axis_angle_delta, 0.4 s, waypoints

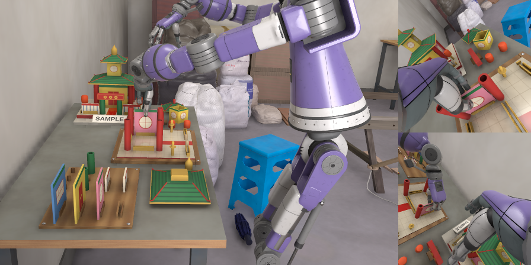R 495 -319 1108, 0 0 -100, 77 64 1, 96, tips 15 -12 123, 21 106 124, 4 106 125, -13 107 122. L 538 -137 890, 4 0 -100, -17 98 -1, 20, tips 15 -29 124, 23 -64 126, 7 -64 125, -10 -40 66. Base. Camera 224 1347 1346, 7 -94 -33, -99 -9 5

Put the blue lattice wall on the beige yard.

right thumb: 0.0 0.0 0.0; index: 0.0 0.0 0.0; middle: 0.0 0.0 0.0; ring: 0.0 0.0 0.0
left position: 0.2 1.0 6.1; rotation: 0.01 0.21 0.98 1.6; gripper: 1.8; thumb: 0.0 -0.1 0.0; index: 0.0 0.1 0.0; middle: 0.0 0.0 0.0; ring: 0.0 0.0 -0.1
base: 0.0 0.0 0.0
